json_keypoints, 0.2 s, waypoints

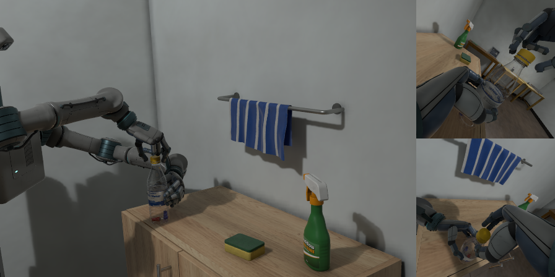R 559 19 214, 0 25 -97, 100 -1 0, 43, tips 15 18 122, 23 77 123, 6 77 123, -9 31 78, -18 32 70. L 560 26 92, -52 -82 -23, -85 53 -1, 56, tips 16 -15 122, 20 -88 123, 4 -83 123, -12 -84 120, -28 -84 106. Camera 946 -1312 561, -16 97 -21, 99 15 -5
{"right": {"points": [559.2, -11.5, 330.1, 527.7, 19.0, 214.0, 591.1, 18.4, 213.9], "thumb": [15.2, 18.4, 121.8], "index": [23.4, 76.9, 122.9], "middle": [5.9, 76.6, 122.9], "ring": [-8.6, 31.3, 78.0], "little": [-18.1, 32.2, 70.0]}, "left": {"points": [621.7, 124.7, 119.7, 527.6, 46.1, 91.4, 591.9, 5.6, 92.2], "thumb": [15.7, -14.7, 122.4], "index": [20.3, -88.0, 122.9], "middle": [3.9, -83.4, 123.4], "ring": [-12.2, -84.1, 119.9], "little": [-27.9, -84.0, 105.9]}}

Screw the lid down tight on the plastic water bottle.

{"right": {"points": [567.8, -12.4, 329.9, 530.4, 12.3, 214.2, 592.6, 23.8, 213.8], "thumb": [15.7, 18.6, 122.4], "index": [23.4, 76.8, 122.9], "middle": [5.7, 77.0, 122.9], "ring": [-8.6, 31.1, 77.5], "little": [-17.4, 32.0, 70.4]}, "left": {"points": [622.0, 125.1, 119.5, 534.4, 42.4, 91.4, 585.4, 10.1, 91.9], "thumb": [15.1, -41.2, 116.1], "index": [20.1, -85.0, 123.7], "middle": [4.7, -62.6, 118.4], "ring": [-11.9, -81.2, 119.9], "little": [-27.9, -84.0, 106.3]}}
